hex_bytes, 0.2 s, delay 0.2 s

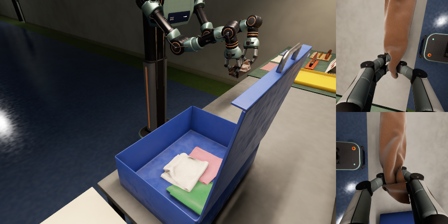R 370 395 1048, 29 95 14, 78 -15 -60, 0, tips 0 -10 146, 12 4 147, -12 6 148. L 500 395 1191, -3 96 -28, -78 16 60, 0, tips 0 8 146, 12 -4 148, -12 -2 147. Base. Camera 1458, 0 54 84, 100 0 0

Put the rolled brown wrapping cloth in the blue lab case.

7FB805803800800800FFF8008008008008008008008008008037FB805800800800FF68008008008008008008008008007FD7CC800
